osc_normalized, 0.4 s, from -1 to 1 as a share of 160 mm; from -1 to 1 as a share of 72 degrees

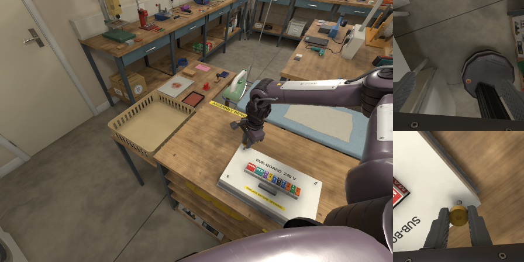R 483 -403 980, 0 0 -100, 100 -1 0, 23. L 367 430 1221, 0 0 -100, 22 -98 0, 110. Base. Head -21 49. Camera 128 -28 1597, 62 -23 -75, -35 -94 0

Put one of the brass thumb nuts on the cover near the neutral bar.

[0.005, 0.006, -0.088, 0.000, 0.000, 0.000, 0.99, 0.000, 0.000, 0.000, 0.000, 0.000, 0.000, -1.00, 0.000, 0.000, 0.000, 0.000, 0.000]
